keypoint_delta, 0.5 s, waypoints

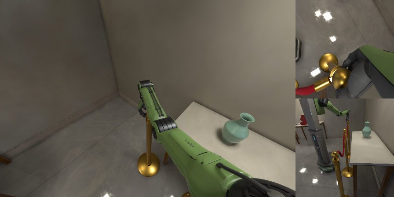R 10 600 502, 56 80 -19, -77 59 24, 44, tips 15 17 124, 24 76 126, 6 75 125, -10 42 57. Base. Camera 1546, 0 67 74, 100 0 0

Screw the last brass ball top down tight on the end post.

R561500551335508377429492427t502516498i499490499m501493498r500500500 B500500500
